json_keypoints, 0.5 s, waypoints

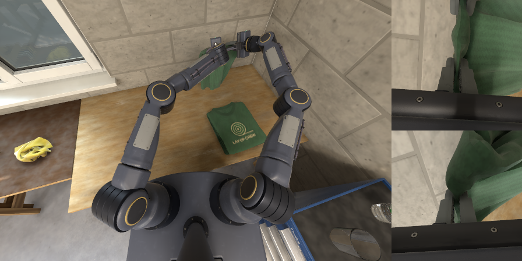R 822 -218 1123, 69 59 -42, -43 -14 -89, 8. L 796 -138 1123, 91 -6 -42, -42 -14 -89, 7. Base. Head -2 61. Camera 41 -5 1584, 48 -2 -88, -4 -100 0
{"right": {"points": [739.3, -289.1, 1174.0, 827.7, -216.3, 1135.7, 815.9, -220.0, 1111.2]}, "left": {"points": [687.5, -131.7, 1173.7, 790.5, -140.2, 1111.1, 801.9, -136.4, 1135.3]}, "base": [0.0, 0.0, 0.000], "head": [-0.042, 1.064]}

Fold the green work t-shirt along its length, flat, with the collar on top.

{"right": {"points": [746.4, -288.0, 1151.1, 834.9, -215.3, 1113.1, 824.1, -218.8, 1089.9]}, "left": {"points": [694.7, -130.4, 1151.5, 798.8, -138.4, 1091.3, 808.8, -135.0, 1112.9]}, "head": [-0.044, 1.063]}
